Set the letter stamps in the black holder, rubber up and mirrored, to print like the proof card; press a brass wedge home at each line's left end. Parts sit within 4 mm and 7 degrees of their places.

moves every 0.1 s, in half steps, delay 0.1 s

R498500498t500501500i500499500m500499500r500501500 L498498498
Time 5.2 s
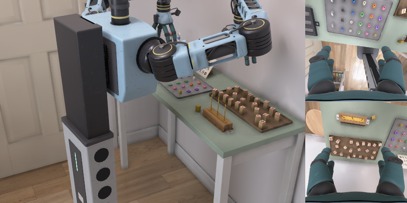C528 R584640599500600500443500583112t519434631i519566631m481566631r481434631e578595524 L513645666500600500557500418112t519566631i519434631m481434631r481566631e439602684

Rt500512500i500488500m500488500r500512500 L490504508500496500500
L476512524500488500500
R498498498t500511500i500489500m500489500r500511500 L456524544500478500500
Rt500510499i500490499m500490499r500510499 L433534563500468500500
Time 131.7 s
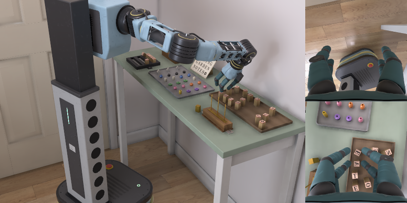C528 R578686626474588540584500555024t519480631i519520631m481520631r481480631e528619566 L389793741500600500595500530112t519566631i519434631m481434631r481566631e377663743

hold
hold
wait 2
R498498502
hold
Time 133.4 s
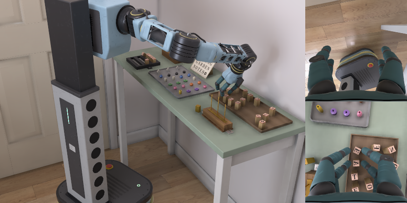C528 R578690626475588540584500554024t519480631i519520631m481520631r481480631e529619567 L389793741500600500595500530112t519566631i519434631m481434631r481566631e377663743

R498512500
R498506500
hold
hold
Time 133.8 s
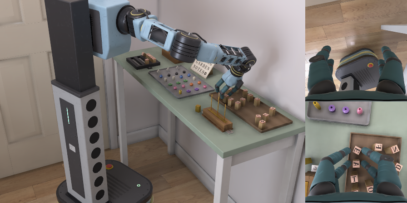C528 R578692626475588540584500554024t519480631i519520631m481520631r481480631e530619568 L389793741500600500595500530112t519566631i519434631m481434631r481566631e377663743

Rt500505500i500495500m500495500r500506500
hold
Rt500502500i500497500m500498500r500503500
Rt500506498i500491497m500491497r500509497
R498494500t500501500i500498500m500498500r500502500
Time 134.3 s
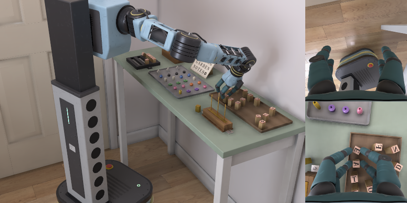C528 R578692626475588540584500554016t519484631i519516631m481517631r481484631e530619568 L389793741500600500595500530112t519566631i519434631m481434631r481566631e377663743

R498486500m500498500
R498474500m500498500
R498462500
R498454500m500497499r500503499
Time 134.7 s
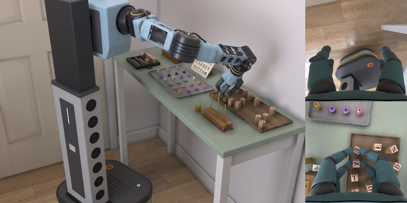C528 R578691626475588540584500554012t519486631i519514631m481516632r481484632e529619567 L389793741500600500595500530112t519566631i519434631m481434631r481566631e377663743

R498452500
R498462500m500497499
hold
Rr500504499
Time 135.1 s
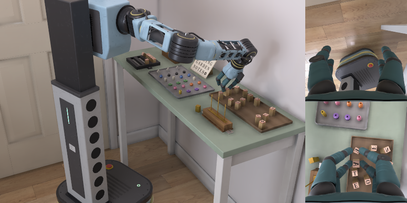C528 R578683626475588540584499554013t519485631i519514631m481516632r481484632e527619566 L389793741500600500595500530112t519566631i519434631m481434631r481566631e377663743

Rm500496499r500504498
hold
hold
hold
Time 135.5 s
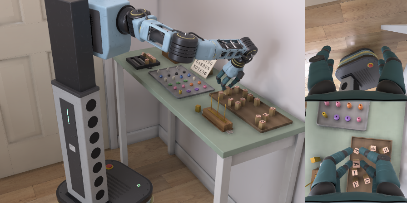C528 R578682626475588540584500554013t519485631i519514631m481516632r481485631e527619566 L389793741500600500595500530112t519566631i519434631m481434631r481566631e377663743

Rm500496498r500504499
R495488503m500495498
R492470510
R480456535500502500500r500505499e495504497
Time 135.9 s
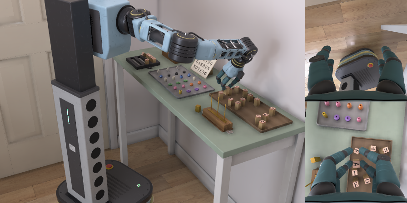C528 R578682626475588540584500554013t519485631i519514631m481515631r481484631e527619566 L389793741500600500595500530112t519566631i519434631m481434631r481566631e377663743

R463454566e500502500
R444464596500502500500e509502506
R429478620500502500500e521494515
R420490632500504500500r500506498e532492523
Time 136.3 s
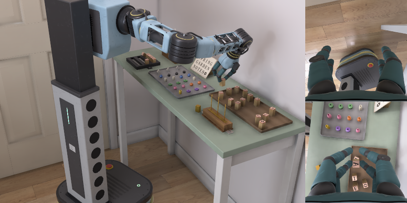C528 R573675635475588540585500553013t519485631i519514631m481515631r481484631e527619566 L389793741500600500595500530112t519566631i519434631m481434631r481566631e377663743

R413496637e540490531
R409498636502504500500
R408498634m500495499
R404498631504504501500r500506498
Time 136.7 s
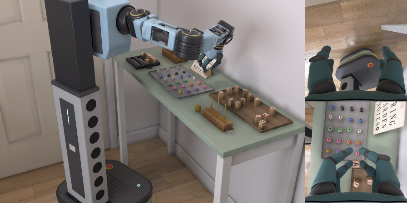C528 R560674658477589539586500551013t519485631i519514631m481515631r481485631e534617571 L389793741500600500595500530112t519566631i519434631m481434631r481566631e377663743

R400498630m500494498
R399498628504504501500
R395498627r500506498
R393498624502504500500e562476628
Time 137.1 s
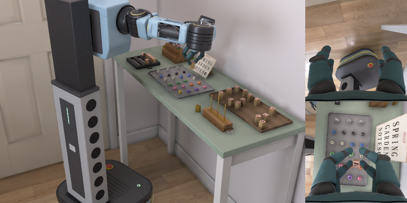C528 R543674681477589540587500550013t519485631i519514631m481515631r481485631e545614584 L389793741500600500595500530112t519566631i519434631m481434631r481566631e377663743

R390498621r500507498e554470639
R388498619502504500500m500494498e541470652
R387500617e527476657 Le500500500
R383498614504504501500r500507497e510482664
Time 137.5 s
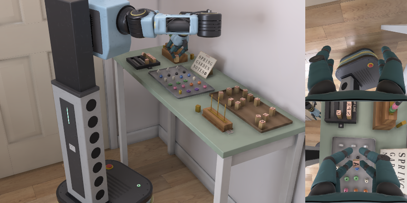C528 R525674702478589540588500548013t519485631i519514631m481515631r481485631e555609607 L389793741500600500595500530112t519566631i519434631m481434631r481566631e376663744

R381498614e493486666
R380502609504504501500m500493498e477492663
R379508607e461502659
R387522596504504501500e453510641
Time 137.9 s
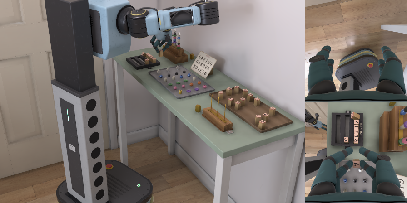C528 R506674722479589541589500546013t519485631i519514631m481515631r481485631e555606635 L389793741500600500595500530112t519566631i519434631m481434631r481566631e376663743

R405546578
R433558553
R464562525m500492497
R486548507r500507498
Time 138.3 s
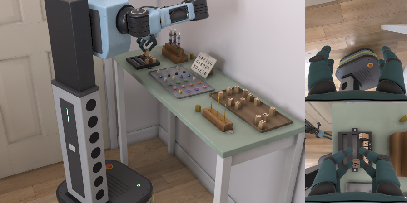C528 R489680736479589541589500545013t519485631i519514631m481515631r481485631e547609657 L389793741500600500595500530112t519566631i519434631m481434631r481566631e376663743

R498528500
hold
hold
hold
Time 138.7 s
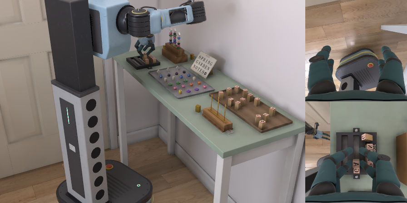C528 R487687738479588542589500545013t519485631i519514631m481515631r481485631e546613660 L389793741500600500595500530112t519566631i519434631m481434631r481566631e376663743

hold
Rm500492497r500508498
R501500496
R503500495
Rr500508497
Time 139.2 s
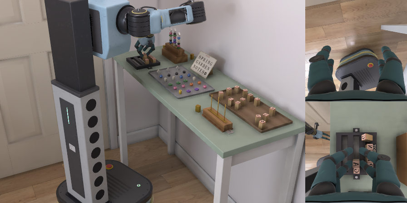C528 R487687738479588542589500545013t519485631i519514631m481515631r481485631e546613659 L389793741500600500595500530112t519566631i519434631m481434631r481566631e376663743

R501498496
hold
hold
R500504498498500502500r500509497
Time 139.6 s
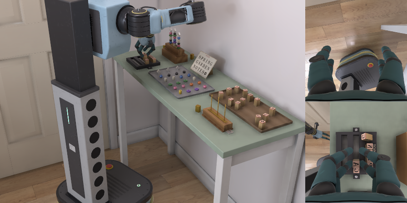C528 R487687737479588542589500545013t519485631i519514631m481515631r481485631e546613659 L389793741500600500595500530112t519566631i519434631m481434631r481566631e376663743

R503510497497498503500
R503514497
R503516497
R503514495
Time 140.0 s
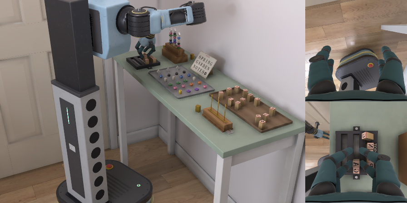C528 R488688737478588541589502545013t519485631i519514631m481515631r481485631e546614659 L389793741500600500595500530112t519566631i519434631m481434631r481566631e376663743

R504512491
R504508489
R504506489m500491497r500509496
R502506490
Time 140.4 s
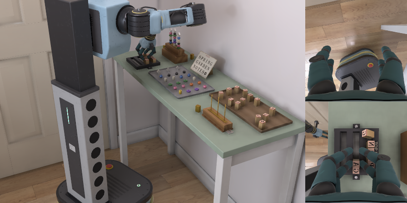C528 R488691736477588541589502546013t519485631i519514631m481515631r481485631e547616658 L389793741500600500595500530112t519566631i519434631m481434631r481566631e376663743

R501508494
hold
hold
hold
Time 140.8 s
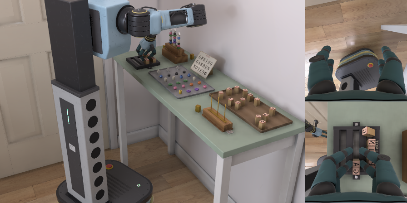C528 R489692736477588541589502545013t519485631i519514631m481515631r481485631e547616658 L389793741500600500595500530112t519566631i519434631m481434631r481566631e376663743

hold
Rt500495500i500506500m500497498r500503498
Rm500498498r500502498
Rm500499498r500501498
Rm500500498r500501498
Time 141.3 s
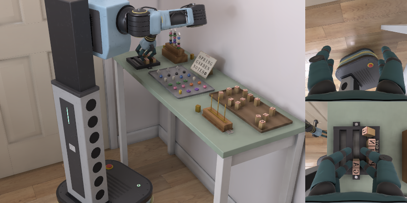C528 R489692736477588541589502545021t519481631i519519631m481516630r481484630e547616658 L389793741500600500595500530112t519566631i519434631m481434631r481566631e376663743

Rr500500499
Rm500501499r500500499
Rm500501500r500499500
Rm500502501r500498501
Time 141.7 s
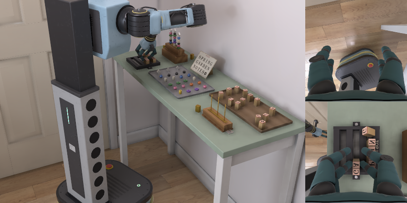C528 R489692736477588541589502545023t519480631i519520631m481517629r481484629e547616658 L389793741500600500595500530112t519566631i519434631m481434631r481566631e376663743

Rm500502502r500497502
Rm500503502
Rm500502501r500498501
hold
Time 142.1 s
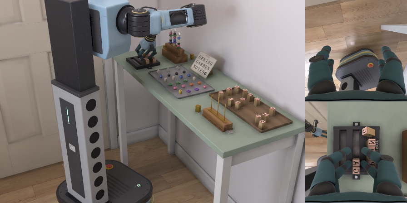C528 R489692736477588541589502545024t519480631i519520631m481519631r481481631e547616658 L389793741500600500595500530112t519566631i519434631m481434631r481566631e376663743

R500488498500498500500e500488502
R498470500500496500500e500478502
R495460505497484497500
R490466516491462494500
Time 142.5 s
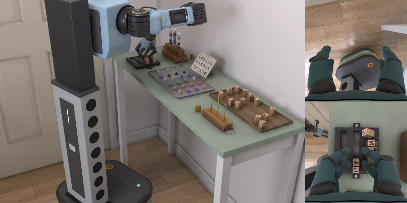C528 R488689736477588541588502547024t519480631i519520631m481520631r481480631e547615658 L389793741500600500595500530112t519566631i519434631m481434631r481566631e376663743

R488480526486440489500
R482490535483424484500
R480494537483416482500
R476498534486412481500
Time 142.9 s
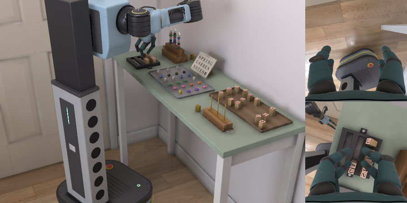C528 R486686740472593524567501574024t519480631i519520631m481520631r481480631e543613664 L389793741500600500595500530112t519566631i519434631m481434631r481566631e377663743

R477500532491410477500
R480502528493410476500
R482500529498410473500e419500560
R484502527500410473500e419496554
